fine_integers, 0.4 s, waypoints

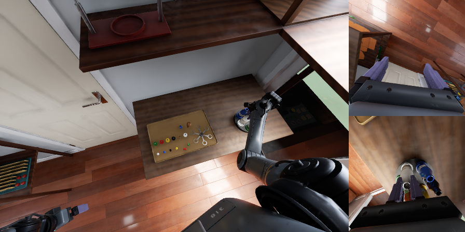R 248 -649 165, 0 0 -100, 87 -49 0, 21. L 301 437 252, 0 0 -100, 0 100 0, 94. Base. Head -31 66. Camera 211 -31 944, 35 -22 -91, -52 -85 0
24789,-64860,16533,-27122,-15815,-51,2099,30111,43721,25172,12,31413,-12,9400,0,0,0,-5483,11442

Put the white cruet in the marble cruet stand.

24486,-65377,15032,-27281,-15557,30,26,30121,43763,25194,10,31414,6,9400,1,7,-1,-5460,11442
